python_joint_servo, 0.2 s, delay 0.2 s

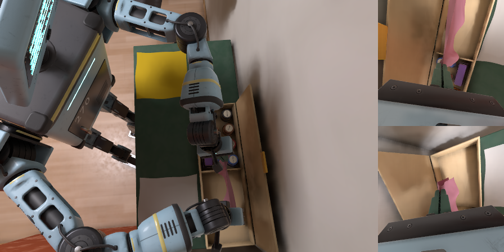R joints 110 27 -106 67 -95 59 -69, 680 -203 207, 43 5 -90, -83 -38 -41, 2. L joints 105 8 -96 78 66 -71 6, 594 -24 205, 48 -7 -88, -83 -37 -42, 2. Torso joints 491. Base. Camera 513 -173 1039, -9 25 -96, 94 34 0
right.servo_j([1.928, 0.475, -1.850, 1.178, -1.662, 1.036, -1.205])
right.gripper.move(0.002)
left.servo_j([1.835, 0.137, -1.683, 1.356, 1.153, -1.243, 0.107])
left.gripper.move(0.002)
torso.move(0.491)
base.move(0.000, 0.000, 0.000)

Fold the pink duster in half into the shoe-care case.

right.servo_j([1.863, 0.426, -1.792, 0.905, -1.597, 0.974, -1.442])
right.gripper.move(0.000)
left.servo_j([1.799, -0.039, -1.671, 1.030, 1.132, -1.166, -0.030])
left.gripper.move(0.000)
